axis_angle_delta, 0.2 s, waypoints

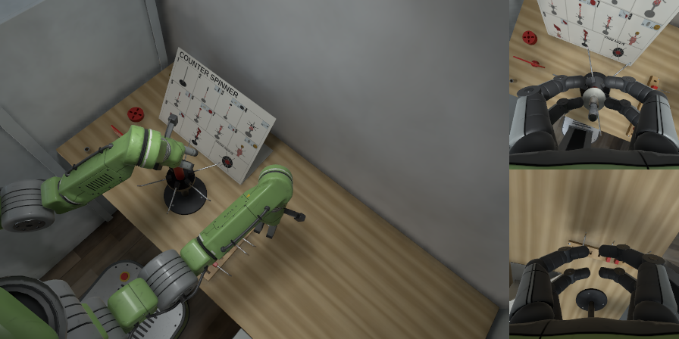R 529 -340 987, 1 -8 -100, -98 -17 0, 11, tips 18 -14 131, 18 14 131, -18 14 130, -18 -14 130. L 511 -30 1105, 43 12 -89, 22 -97 -3, 23, tips 18 20 131, 18 -19 130, -18 -23 131, -18 23 132. Base. Camera 224 -389 1938, 40 17 -90, 54 -84 8

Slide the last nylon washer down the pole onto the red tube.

right position: 0.0 0.0 0.0; gripper: 1.1; index: 0.0 0.0 -0.1; middle: 0.0 0.0 0.0; ring: 0.0 0.0 0.0
left position: 0.0 0.0 -0.1; gripper: 3.9; thumb: 0.0 1.4 1.0; index: 0.0 -1.5 1.0; middle: 0.0 -1.1 0.9; ring: 0.0 1.1 1.0
base: 0.0 0.0 0.0
